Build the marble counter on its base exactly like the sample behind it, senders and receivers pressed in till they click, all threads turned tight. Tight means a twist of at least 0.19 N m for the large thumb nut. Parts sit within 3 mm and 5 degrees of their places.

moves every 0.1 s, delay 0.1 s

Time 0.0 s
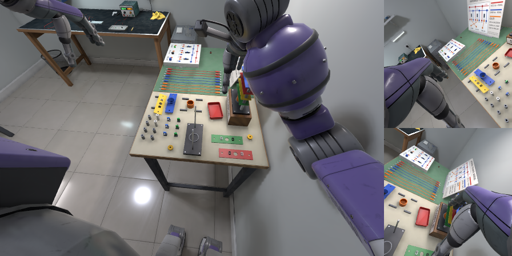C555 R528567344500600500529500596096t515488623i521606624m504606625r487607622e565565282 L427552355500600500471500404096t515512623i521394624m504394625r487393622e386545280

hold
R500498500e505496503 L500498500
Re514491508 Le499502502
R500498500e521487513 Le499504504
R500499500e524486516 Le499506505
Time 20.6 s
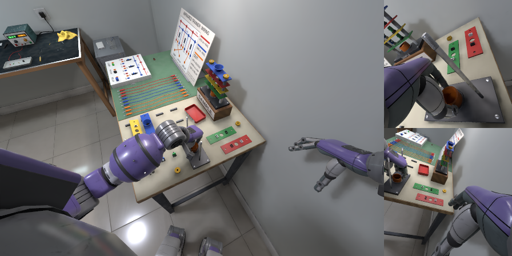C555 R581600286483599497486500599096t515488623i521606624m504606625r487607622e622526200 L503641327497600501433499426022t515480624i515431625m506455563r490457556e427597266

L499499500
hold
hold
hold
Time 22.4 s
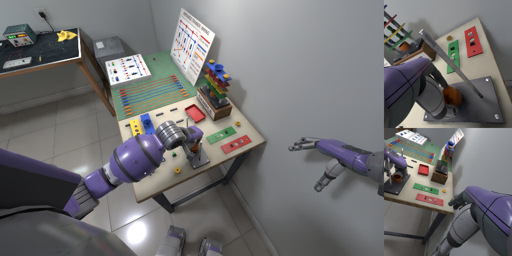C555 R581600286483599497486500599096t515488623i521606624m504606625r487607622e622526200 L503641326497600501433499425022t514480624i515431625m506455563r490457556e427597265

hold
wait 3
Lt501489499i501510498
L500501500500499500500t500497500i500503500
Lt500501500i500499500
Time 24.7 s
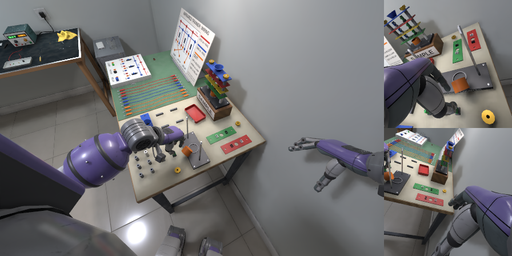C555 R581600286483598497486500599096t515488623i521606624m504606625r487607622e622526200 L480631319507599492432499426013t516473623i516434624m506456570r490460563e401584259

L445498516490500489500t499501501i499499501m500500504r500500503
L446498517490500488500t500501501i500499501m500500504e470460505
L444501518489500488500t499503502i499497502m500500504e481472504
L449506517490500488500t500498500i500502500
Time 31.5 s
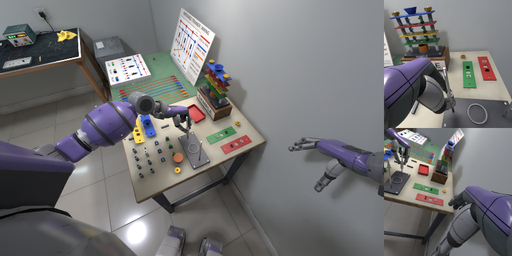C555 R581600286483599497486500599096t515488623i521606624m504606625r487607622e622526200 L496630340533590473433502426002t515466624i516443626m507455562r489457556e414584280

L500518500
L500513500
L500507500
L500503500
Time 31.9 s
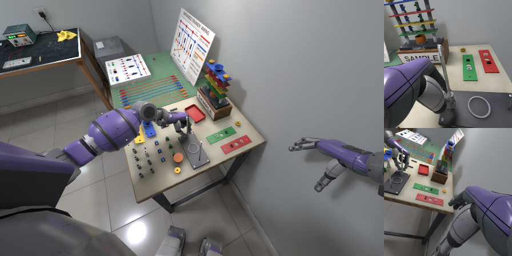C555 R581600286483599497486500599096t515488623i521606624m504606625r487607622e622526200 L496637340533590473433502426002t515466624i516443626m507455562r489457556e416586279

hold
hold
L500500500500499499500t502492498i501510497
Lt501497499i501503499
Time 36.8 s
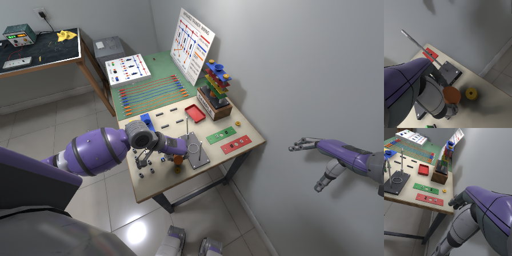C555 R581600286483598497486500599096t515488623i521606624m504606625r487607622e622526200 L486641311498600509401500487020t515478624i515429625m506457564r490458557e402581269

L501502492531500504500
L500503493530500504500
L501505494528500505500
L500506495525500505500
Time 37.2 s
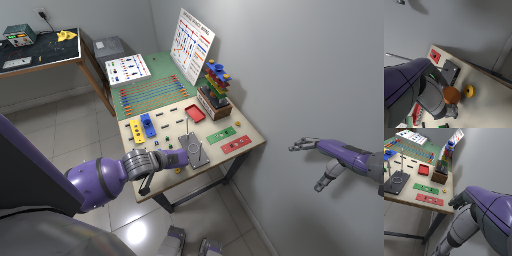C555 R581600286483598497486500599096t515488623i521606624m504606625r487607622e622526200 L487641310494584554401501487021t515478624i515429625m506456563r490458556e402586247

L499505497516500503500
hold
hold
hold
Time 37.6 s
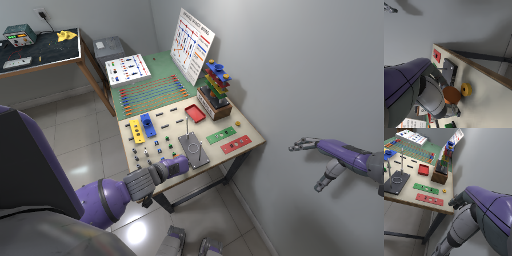C555 R581600286483599497486500599096t515488623i521606624m504606625r487607622e622526200 L487642309492575565401500487021t515478624i515429625m506456563r490458556e405588239

hold
hold
L500501500
L501502500
L501503500
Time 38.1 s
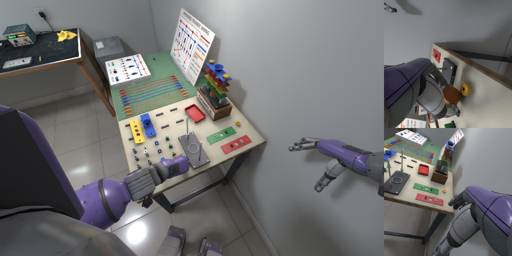C555 R581600286483599497486500599096t515488623i521606624m504606625r487607622e622526200 L487642309492575565401500487021t515478624i515429625m506456563r490458556e405588239

L500504500
L500506500
L500505500t502486497m500499500r500499500
L500503500
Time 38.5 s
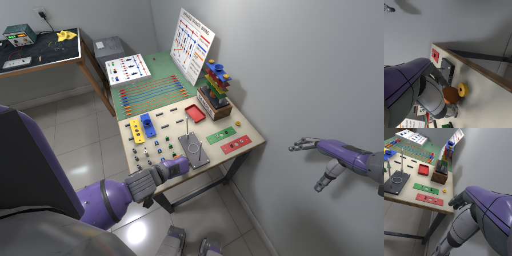C555 R581600286483599497486500599096t515488623i521606624m504606625r487607622e622526200 L487644310492575565401500487021t515479624i515430625m506455563r490457555e406589238

L500500500
hold
hold
hold
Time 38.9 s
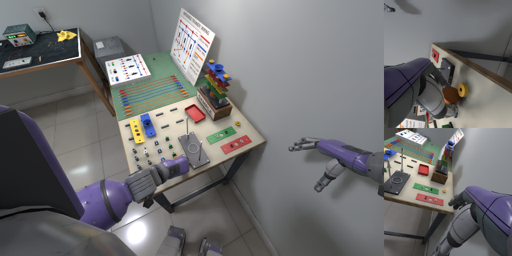C555 R581600286483599497486500599096t515488623i521606624m504606625r487607622e622526200 L487644310492575565401500487021t515479624i515430625m506455563r490457556e406589238

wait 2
L500501500500499501500t502492499i501508499
Lt500499500i500501500
Lt500501500i500499500
Lt500502500i500499500
Lt500502500i500498500
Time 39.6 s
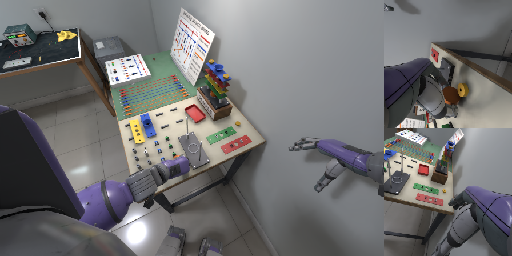C555 R581600286483599497486500599096t515488623i521606624m504606625r487607622e622526200 L487644309491575565401499486024t515480624i515428626m506455563r490457556e406589238

L500500500t500502500i500498500
Lt500507500i500493500m500501504r500501503
L500499501498500499500t500505500i500493500m500502507r500501505
L500498503486500497500m500502508r500501505
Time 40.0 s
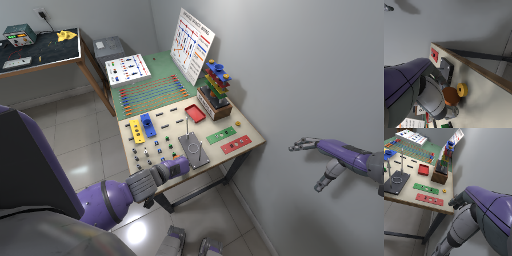C555 R581600286483599497486500599096t515488623i521606624m504606625r487607622e622526200 L487644309491575565401499486031t515485624i515423626m506456565r490457557e406589238

L499497506474500496500m500500506r500501505
L498497508467500495500m500500504r500501505
L498498508466500495500r500501504
L498498508465500495500r500501503
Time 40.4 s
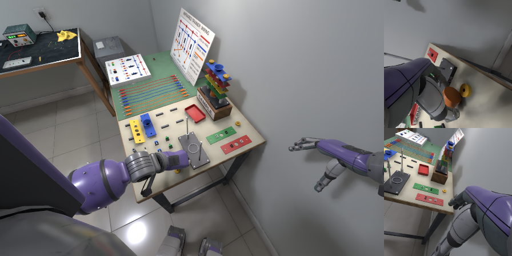C555 R581600286483599497486500599096t515488623i521606624m504606625r487607622e622526200 L487644310495594535401500486033t515487624i515420626m506457573r490459564e401583261

L498499508464499495500m500500501e505489542
L498500509465499494500e512496533
L498500509465499494500e519502528
L499501509466499494500
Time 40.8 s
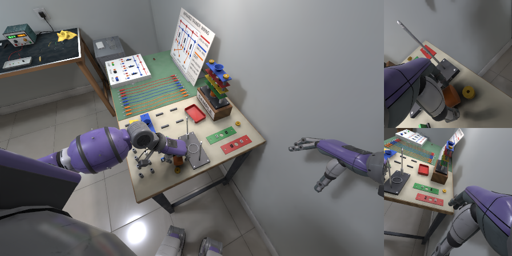C555 R581600286483599497486500599096t515488623i521606624m504606625r487607622e622526200 L486644312501599487401499485033t515487624i515420626m506457574r490460566e405580275

L499502508466499494500
L499503507466499494500
L500503507469500494500
L500502504479500496500
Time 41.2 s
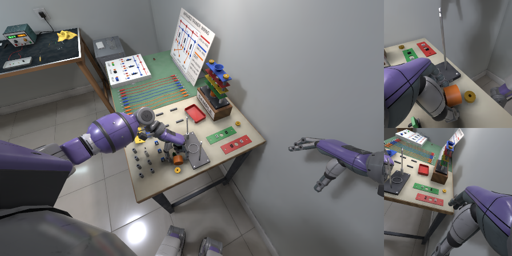C555 R581600286483599497486500599096t515488623i521606624m504606625r487607622e622526200 L486644313508584447401499485034t515487624i515420626m506457574r490460566e415583283

hold
hold
hold
hold
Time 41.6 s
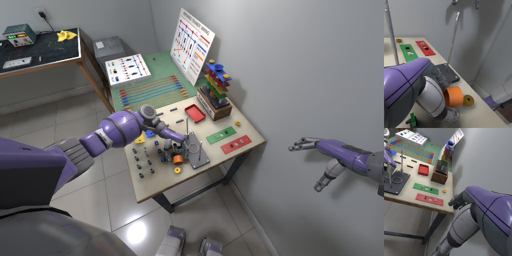C555 R581600286483599497486500599096t515488623i521606624m504606625r487607622e622526200 L486644314510573432401500485034t515487624i515420626m506457574r490460566e422584287

hold
L499500501t500495500i500505500
L499500501501501500500
Lt500495500i500505500
L500500500500500500500t500496500i500506500
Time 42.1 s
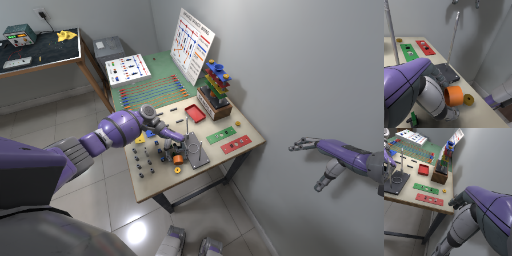C555 R581600286483599497486500599096t515488623i521606624m504606625r487607622e622526200 L486644314510573433401500486027t515483624i515424626m506457574r490460566e422584287

Lt500496500i500506500
Lt500496500i500506500
Lt501500500i500502500
Lt501495499i501507498m500500499r500500499
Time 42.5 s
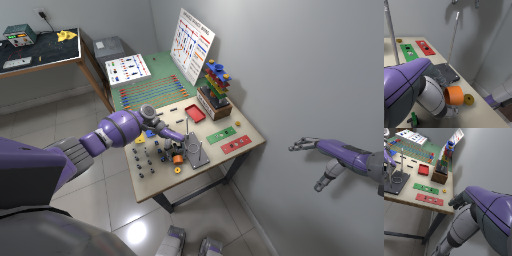C555 R581600286483599497486500599096t515488623i521606624m504606625r487607622e622526200 L486644314510573433401500485022t515480625i515428626m506457574r490460566e422584287

Lt501489498i501512497m500500497r500500497
Lt501485497i502514496
L500499500502500501500m500500497r500500497
L500495499510500502500t501485497i502514497m500500497r500500497
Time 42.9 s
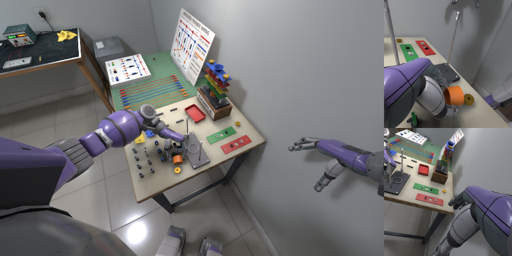C555 R581600286483599497486500599096t515488623i521606624m504606625r487607622e622526200 L486644314510573433401500485021t515480624i516430625m506457571r490460563e422584287

L500491497519500504500m500500497
L500491494526500505500m500500497r500500497
L501494493530500505500
L502497493532500505500m500500497r500499497
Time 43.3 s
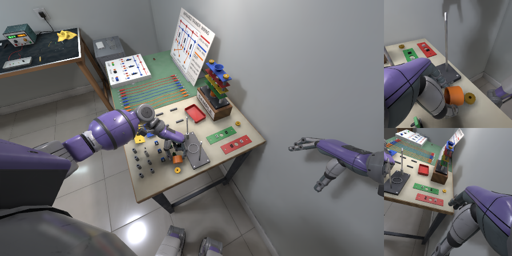C555 R581600286483598497486500599096t515488623i521606624m504606625r487607622e622526200 L486642314505590457401498485021t515479624i516430625m506457568r490460560e409581280

L502498493533500505500
L502498492533501505500m500500497r500499498
L502499492532501505500
L502500493533501506500
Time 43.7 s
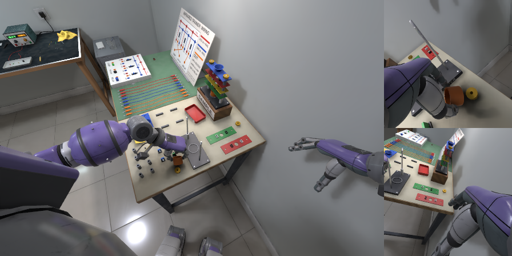C555 R581600286483598497486500599096t515488623i521606624m504606625r487607622e622526200 L486642312498600502401499485021t515479624i516430625m506457564r490458557e401578271

L502501494534500506500m500499499r500499499
L502501494534500506500
L501503494533500506500
L501505495532500506500
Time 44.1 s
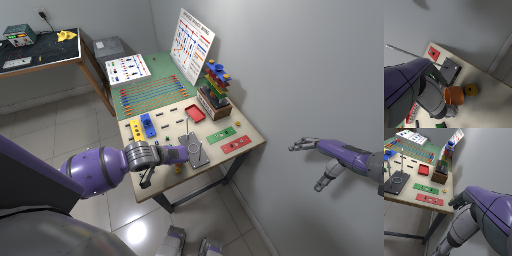C555 R581600286483598497486500599096t515488623i521606624m504606625r487607622e622526200 L487641311492588547401499485021t515479624i516430625m506456563r490457556e401585253

L500506496527500505500e520517443
L499505496517500504500
hold
L499502501
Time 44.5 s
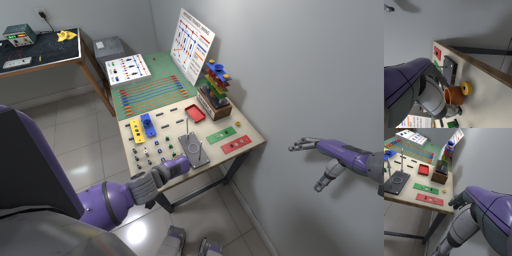C555 R581600286483598497486500599096t515488623i521606624m504606625r487607622e621526200 L487642311488569572401499485021t515479624i516430625m506456563r490457556e406589237

L499502501500500501500
hold
L500502501499500500500
L501504502
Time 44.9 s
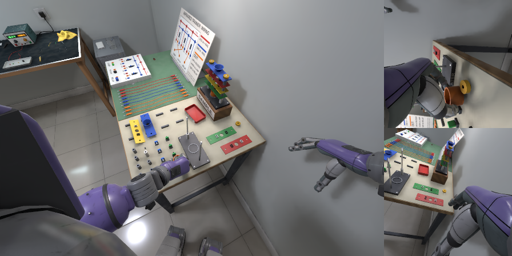C555 R581600286483599497486500599096t515488623i521606624m504606625r487607622e622526200 L486642311488568572401498485021t515479624i516430625m506456563r490457556e406589237

L501505502499500499500
L500505501
L499505500
L500500500
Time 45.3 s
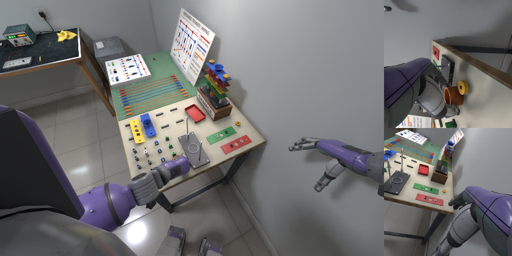C555 R581600286483599497486500599096t515488623i521606624m504606625r487607622e622526200 L487644311489569571401499485021t515479624i516430625m506456563r490457556e407590238

L500499500
hold
hold
hold
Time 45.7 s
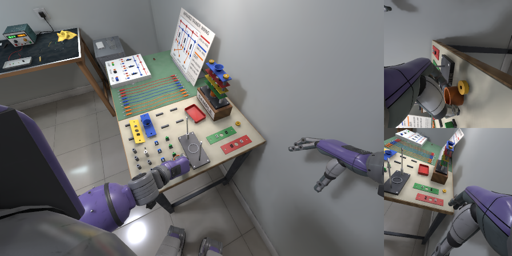C555 R581600286483598497486500599096t515488623i521606624m504606625r487607622e622526200 L487644311489569571401499485021t515479624i516430625m506456563r490457556e407590238

hold
Lt502488498i501511498
Lt500495499i500504499
Lt500501500i500499500
Lt500501500
Lt500502500i500499500
Lt500502500i500498500
Lt500505500i500494500m500500501r500500501
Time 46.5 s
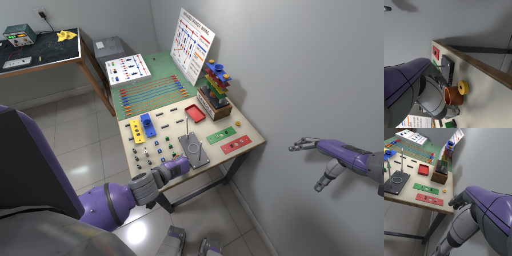C555 R581600286483599497486500599096t515488623i521606624m504606625r487607622e622526200 L487644311488569571401499485025t515481624i515428626m506456563r490457556e407590238

L500500500497500500500t500506500i500492500m500501505r500501505
L499498502486499497500t500504500m500502507r500501505
L499496504474499495500m500501507r500501505
L498496506468499494500m500500506r500501505
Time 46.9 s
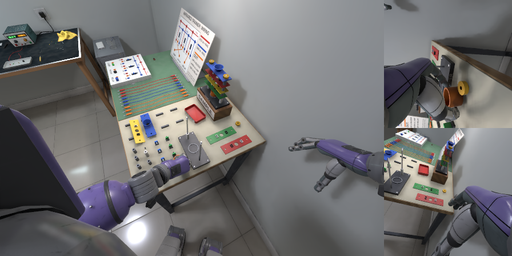C555 R581600286483599497486500599096t515488623i521606624m504606625r487607622e621526200 L487644312490578562401500484033t515487624i515420626m506457569r490458561e403587249

L498498506466499494500m500499504r500501504
L498499505465498493500r500501503
L498499505467498493500
L499499504478499495500
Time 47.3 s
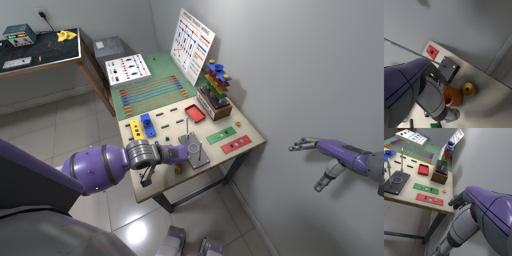C555 R581600286483599497486500599096t515488623i521606624m504606625r487607622e622526200 L486644312495597525401499483034t515487624i515420626m506457574r490460565e400580265

L500499502491500498500
hold
hold
L500499500t500495500i499505500
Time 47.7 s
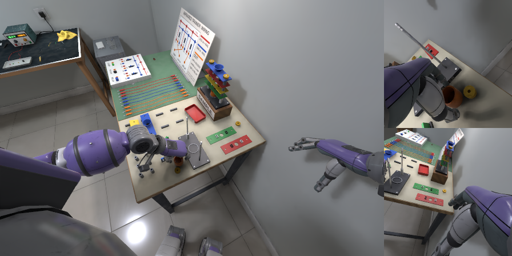C555 R581600286483599497486500599096t515488623i521606624m504606625r487607622e622526200 L486644312498600506402499482034t515487624i515420626m506456574r490460566e400578272

hold
L500499500t500495500i500505500
Lt500496500i500506500
Lt500496500i500506500
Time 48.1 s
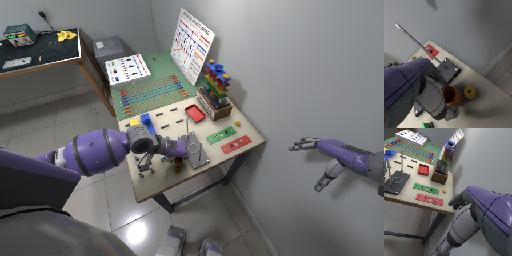C555 R581600286483599497486500599096t515488623i521606624m504606625r487607622e622526200 L486643312498600506402500482027t515482624i515424626m506456574r490460566e400577272

Lt500496500i500506500
Lt500501500i500502500
Lt500495499i501506498
Lt501489498i502512497m500500497r500500497
